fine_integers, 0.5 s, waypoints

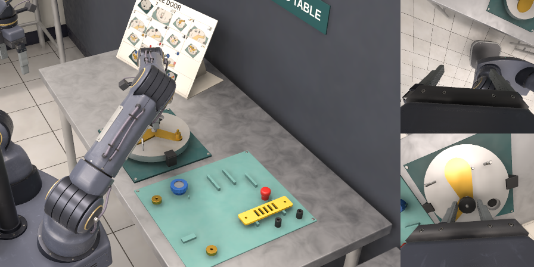R 519 49 87, 0 0 -100, 47 88 0, 46. L 218 312 309, 0 0 -100, 0 -100 0, 110. Base. Camera -436 -1137 1172, 56 57 -60, 72 -70 1
51894,4940,8722,7577,30462,-42,4627,21848,31244,30884,31410,-1,-31,11000,0,0,0

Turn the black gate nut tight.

51809,5012,8647,-7998,30372,-71,3527,21880,31266,30868,31420,-12,-29,11000,6,14,3
